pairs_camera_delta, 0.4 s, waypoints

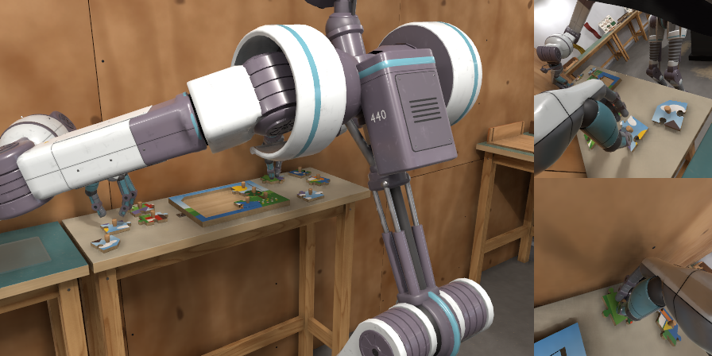R 20 -19 1755, 1 94 33, 27 -32 91, 2, tips 21 46 154, 34 68 155, 9 70 155. L -421 85 1353, 5 95 31, -99 10 -13, 34, tips 21 -31 153, 34 -85 154, 9 -85 154. Base. Camera 552, -1 -95 -31

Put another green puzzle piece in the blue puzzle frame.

R: position x=-2 y=-30 z=-15 rotation rx=+0.4 ry=-1.9 rz=-0.4 grip=-2 thumb thumb_x=+1 thumb_y=+8 thumb_z=-2 index index_x=-1 index_y=-2 index_z=-1 middle middle_x=+0 middle_y=-4 middle_z=-2 | L: position x=+0 y=+0 z=+0 thumb thumb_x=+0 thumb_y=+0 thumb_z=-1 index index_x=+0 index_y=+0 index_z=+0 middle middle_x=+0 middle_y=+0 middle_z=+0 | base forward=+0 left=+0 turn_left=+0.0
